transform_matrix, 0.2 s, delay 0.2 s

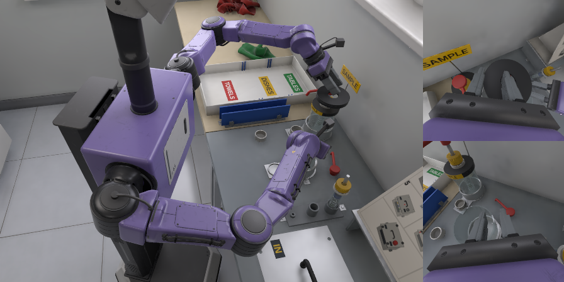R 556 246 165, 41 66 -63, 86 -50 4, 30. L 573 404 303, 70 -15 -69, -20 -98 0, 39. Base. Camera 346 -527 962, -15 66 -74, 97 23 0
right matrix: 0.295 0.863 0.411 0.556 0.560 -0.505 0.657 0.246 0.774 0.037 -0.632 0.165; gripper: 0.030
left matrix: 0.679 -0.204 0.705 0.573 -0.143 -0.979 -0.146 0.404 0.720 -0.002 -0.694 0.303; gripper: 0.039
base: 0.000 0.000 0.000

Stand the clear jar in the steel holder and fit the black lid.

right matrix: 0.413 0.737 0.535 0.561 0.480 -0.675 0.560 0.146 0.774 0.025 -0.632 0.185
left matrix: 0.682 -0.208 0.702 0.545 -0.145 -0.978 -0.149 0.349 0.717 0.000 -0.697 0.237; gripper: 0.035
